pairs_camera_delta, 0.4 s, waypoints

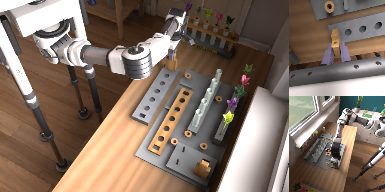R 130 -188 1364, -1 61 80, -45 71 -54, 18. Base. Camera 1880, 1 -60 -80

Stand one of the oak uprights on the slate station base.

position x=+0 y=+5 z=+6 rotation rx=-0.1 ry=+0.0 rz=+0.0 grip=+16 | base forward=+0 left=+0 turn_left=+0.0
